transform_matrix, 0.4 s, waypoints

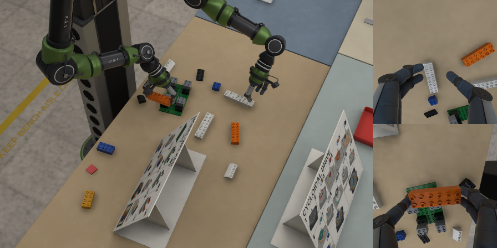R 203 -22 84, -1 2 -100, -98 -19 1, 89, tips 0 -52 145, 12 53 147, -12 54 147. L 512 193 113, 0 0 -100, -15 -99 0, 44, tips 0 31 145, 12 -30 147, -12 -30 147. Base. Camera 941 -926 1536, -32 48 -82, 81 58 2
right matrix: 0.186 -0.983 -0.013 0.203 -0.982 -0.186 0.020 -0.022 -0.022 0.009 -1.000 0.084; gripper: 0.089; thumb: 0.000 -0.052 0.145; index: 0.012 0.053 0.147; middle: -0.012 0.054 0.147
left matrix: 0.988 -0.153 0.001 0.512 -0.153 -0.988 0.000 0.193 0.001 0.000 -1.000 0.113; gripper: 0.044; thumb: 0.000 0.031 0.145; index: 0.012 -0.030 0.147; middle: -0.012 -0.030 0.147
base: 0.000 0.000 0.000

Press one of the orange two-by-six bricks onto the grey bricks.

right matrix: 0.307 -0.952 -0.003 0.205 -0.952 -0.307 0.004 0.089 -0.005 0.001 -1.000 0.103; gripper: 0.074; thumb: 0.000 -0.015 0.140; index: 0.012 0.020 0.144; middle: -0.012 0.023 0.144
left index: 0.012 -0.031 0.147; middle: -0.012 -0.031 0.147
